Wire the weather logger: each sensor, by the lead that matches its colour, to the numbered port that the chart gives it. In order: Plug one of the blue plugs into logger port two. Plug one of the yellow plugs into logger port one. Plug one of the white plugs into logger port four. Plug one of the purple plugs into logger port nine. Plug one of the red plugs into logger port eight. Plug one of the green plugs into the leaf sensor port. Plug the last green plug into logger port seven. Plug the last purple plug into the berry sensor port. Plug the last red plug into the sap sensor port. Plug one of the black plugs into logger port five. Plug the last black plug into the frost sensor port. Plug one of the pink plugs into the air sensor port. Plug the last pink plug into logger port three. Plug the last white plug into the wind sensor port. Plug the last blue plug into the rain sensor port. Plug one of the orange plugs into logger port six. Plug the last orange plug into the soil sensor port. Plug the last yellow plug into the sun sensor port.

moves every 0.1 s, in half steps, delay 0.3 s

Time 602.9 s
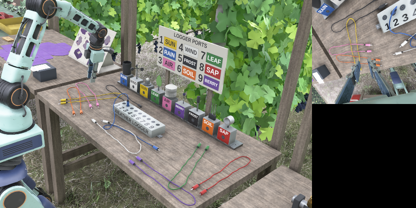C527 R422685682477596519549528417027e395579603

R446590527462500534500
R456582523465502528500
R466568518472502520500
R475546513480500514500
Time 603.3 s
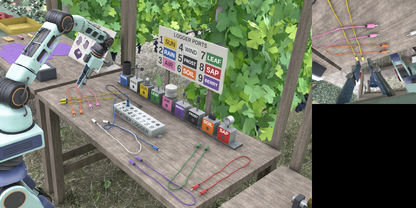C527 R407700690449586493540516410027e405602625

R485528508489500509500
R492514503496502505500
hold
hold
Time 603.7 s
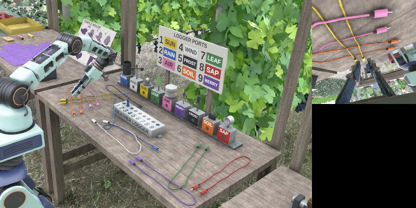C527 R399715694436572474538501408027e409630639

hold
R491502498
R480506493
R464510487501500498500
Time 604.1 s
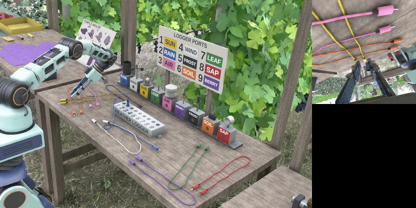C527 R398716694434571473537500407027e409633640

R455514482
R459518483
R468524488
R483526493
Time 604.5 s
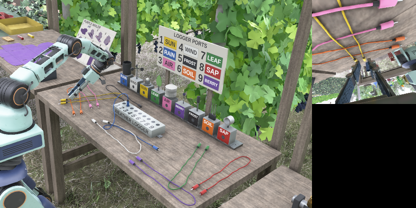C527 R393718693435571474537500407027e408629639

R493524496501500498500
R498518499
R502510501500500500472
R502504501
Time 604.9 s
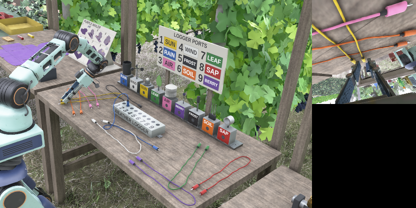C527 R386723690435571474537500407027e405626639

hold
hold
hold
hold
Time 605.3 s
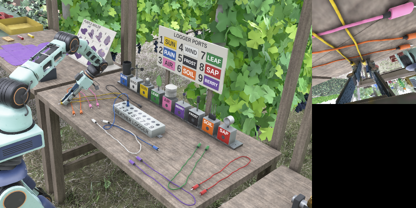C527 R386725690435571474537500407017e405627640

hold
R500492500
R503480500503500497500
R510462498509500492500
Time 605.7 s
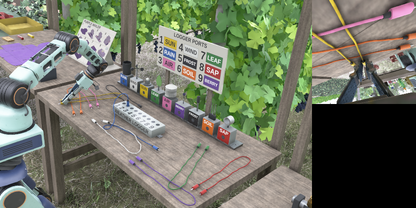C527 R386725690435571474537500407011e405627640

R520446496518502489500
R535430494527504481500
R549420493534502474500
R566422489539502465500
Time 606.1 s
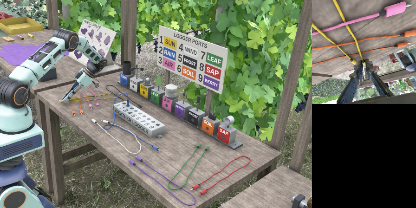C527 R387721690437574476537502407011e405621637

R583434485543500458500
R597452481541498453500
R608466480538498451500
R616478480533498447500
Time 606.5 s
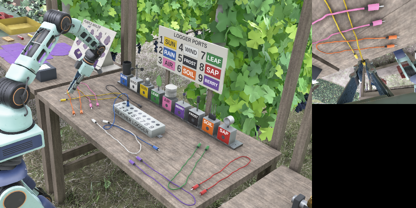C527 R398705688452588499537519409011e401596622

R619484480530496444500
R620486478526496440500
R622486477520496438500
R616486477516496439500
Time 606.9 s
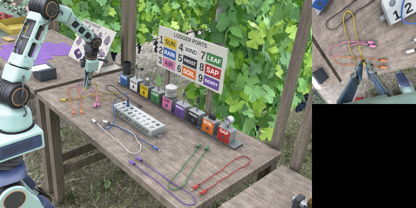C527 R421697684487595527548530417011e394579603

R609490482512498441500
R595502483508500448500
R572516488506500460500
R549530493503500473500
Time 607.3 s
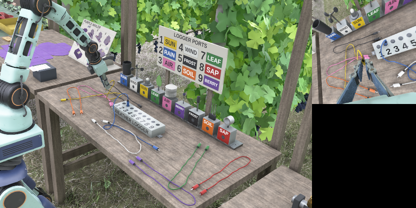C527 R447694679527586543562519424011e390575596

R528542495500500484500
R511546499
R503544500
R500532500
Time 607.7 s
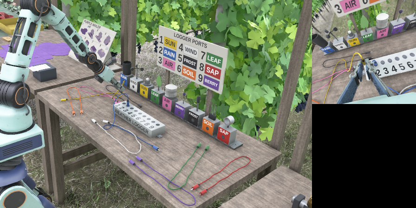C527 R463696676551572547566503425011e387578605

R500520500
hold
R500504500
hold
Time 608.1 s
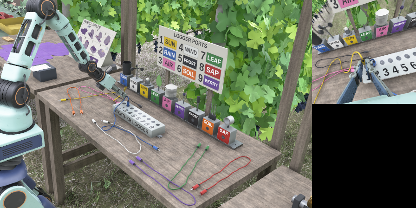C527 R465705676553571547566501425011e390583611

hold
R500504500498500499500
R501508498497500497500
R501514498497500497500
R501516498
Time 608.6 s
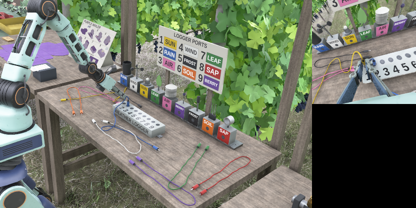C527 R465706675553571547566501425011e390583612

R498518499
R497522497499500502500
R498524496496500502500
R498528496495500503500
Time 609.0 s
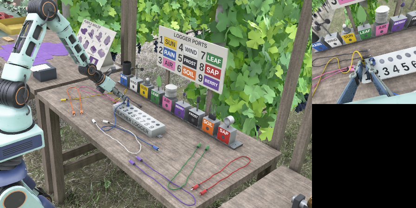C527 R465709675554571546566499425011e390585615

R495532493495500506500
R497540492493500508500
R495542490
R494540492
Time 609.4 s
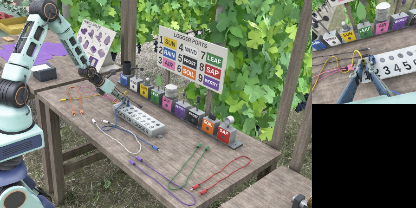C527 R465711675554570546566498425011e391587617

R494540492491502508500
R494532492
R495520493493500505500
R497510495496500502500
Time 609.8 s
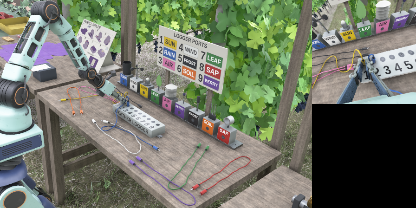C527 R465713675554570546566499425012e392588618

R498508496
hold
hold
R500502497499500502500
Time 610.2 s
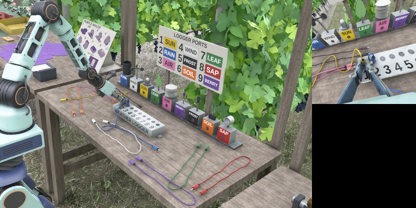C527 R465714675554571546566498425011e391588618

R501496498500500500500
hold
R500496500500500500511
hold
hold
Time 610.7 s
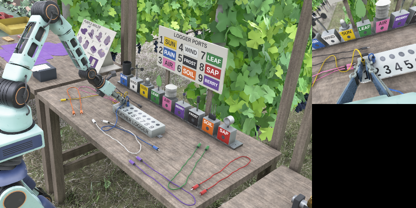C527 R465714675554571546566498425011e392588618

hold
R500500500
R495496496
R488490489
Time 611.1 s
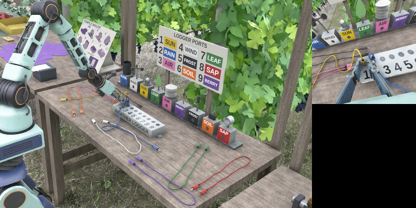C527 R465713675554571546566499425023e392588617

R479482481500502500500
R473474473497504503500
R471466466495508512500
R475460459493514523500
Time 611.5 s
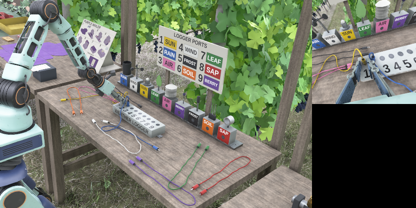C527 R463712674554571546566499425023e390587616

R486462456488522538500
R497468452485530551505
R508478448484538558500e523496480
R513486442483542565500
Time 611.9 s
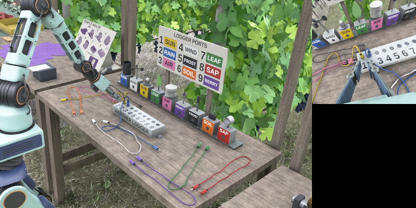C527 R458705667550577540561502421023e385579607

R513500442484540566500
R518510441487542569500
R515524447489544570500
R513536455490542569500
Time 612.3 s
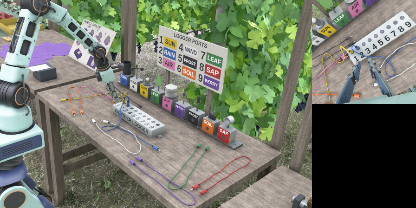C527 R458700656521596520535512407028e389577601

R510546461494540567500
R509552465498540565500
R507548474499536558500
R504542480502528549500
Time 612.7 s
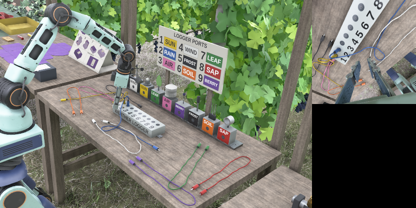C527 R461704644475596512497511401028e410590607

R502528486503518532500
R501518490503512518500
R500508497501506508500
R500502500500502503500
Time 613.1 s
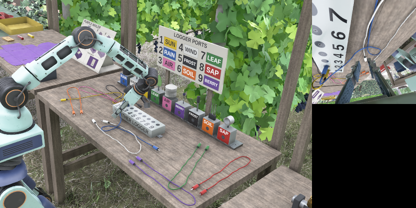C527 R463714638440577522468502405028e434612605

hold
hold
R492504503
R481508507
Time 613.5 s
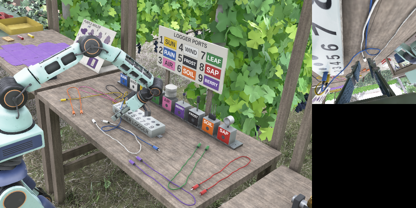C527 R463716637434571526463500407028e438617603

R464512514
R453516517502498501500
R456522517
R468526512
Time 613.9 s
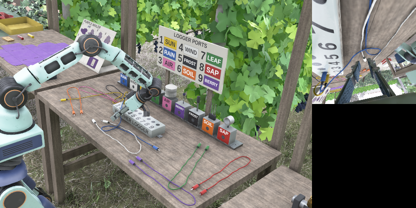C527 R461717638435571526463500407028e438616604

R483526507
R493524502
R500518500
R500510500500500500472
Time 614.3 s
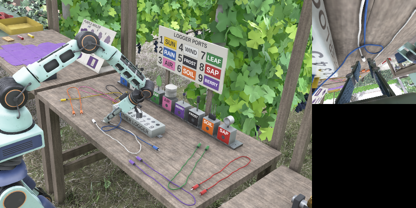C527 R452721641434570526463500407028e435614606

hold
hold
hold
hold
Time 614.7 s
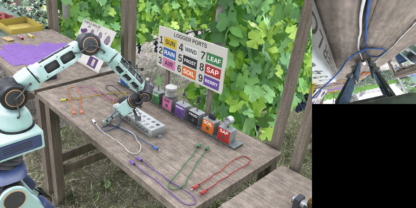C527 R451725641434570526464500407027e436616607

hold
hold
R500492500
R502482501500500497500
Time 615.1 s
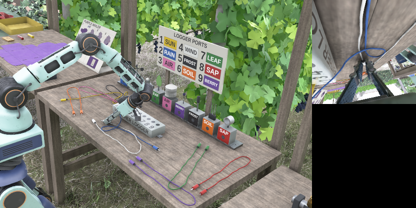C527 R451725641434570526464500407011e436617607

R506468502498496485500e469462510
R510456504494490473500
R514446505492484458500
R523442507492478445500
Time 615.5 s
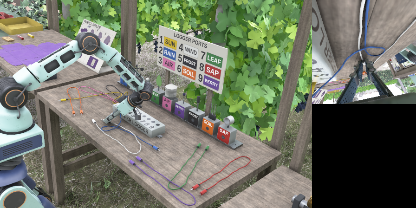C527 R452724642434571526463501407011e435615607

R526438510493470435500
R529442512493464430500
R538446515497460428500
R544452517503458430500
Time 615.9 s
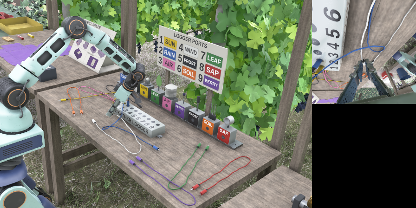C527 R455712643457589517475506403011e419598609

R550460522509454433500
R556466528510452434500
R560474529513450437500
R557480529516452442500
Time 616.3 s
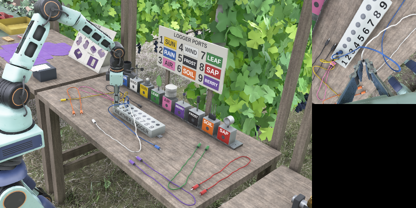C527 R463701646505599510509510401011e396581605

R547490520516462455500
R533500513512474468500
R528506511511478475500
R520520510509482481500
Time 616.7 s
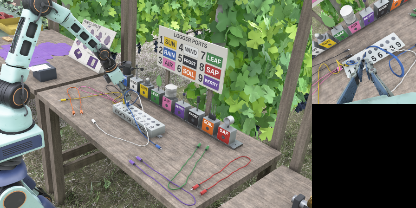C527 R475695652542586529548506412011e391575596

R515534508508486488500
R508544507505492494500
R503544503
R500534500
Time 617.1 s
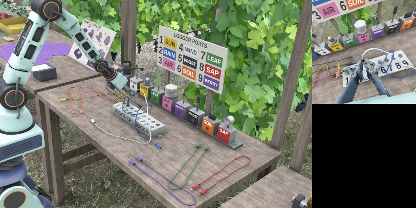C527 R481696654552573543563501422011e404577586

R498522499
R498512499
hold
hold
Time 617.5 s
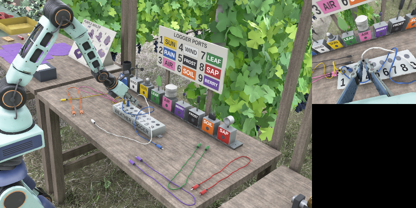C527 R482705656553570547566501425011e413582587

hold
hold
R500502500501500496500
R500506500502500494500
